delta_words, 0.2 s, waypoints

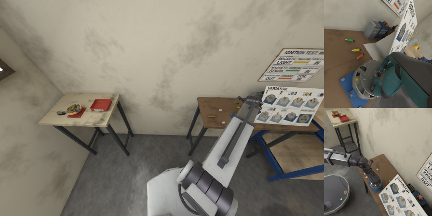R 667 679 526, 1 100 0, 94 -1 35, 5, tips 17 29 104, 18 65 105, 7 33 70, -8 29 64, -17 31 56. Base. Camera 760, 0 75 66, 100 0 0

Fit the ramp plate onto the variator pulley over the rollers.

R down 5 tipaway 0 close 5t500504498i501495498m500500500r500500499l500500501
